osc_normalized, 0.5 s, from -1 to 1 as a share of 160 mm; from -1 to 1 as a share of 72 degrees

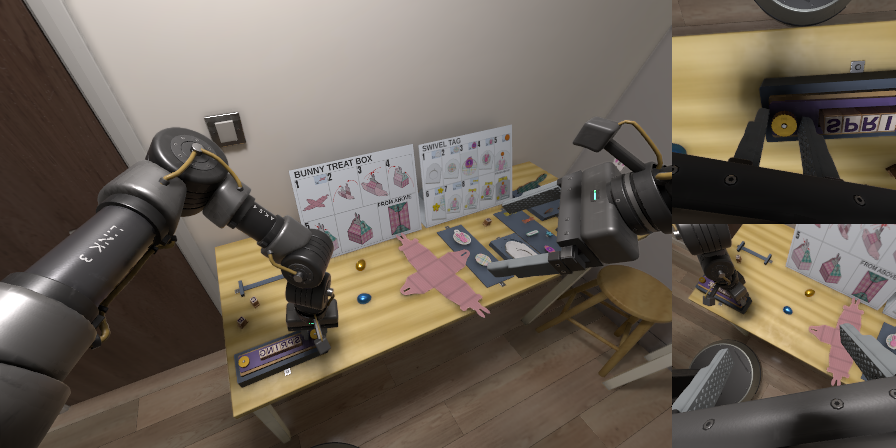R 408 -215 445, 36 50 -79, 90 -42 15, 110. L 413 79 59, 0 0 -100, -16 99 0, 32. Base. Camera 132 5 722, 71 5 -70, 7 -100 0

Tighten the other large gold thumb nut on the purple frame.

[0.000, 0.000, 0.000, 0.000, 0.000, 0.000, -1.00, 0.000, 0.001, 0.005, -0.001, 0.001, 0.477, 0.44, 0.000, 0.000, 0.000]
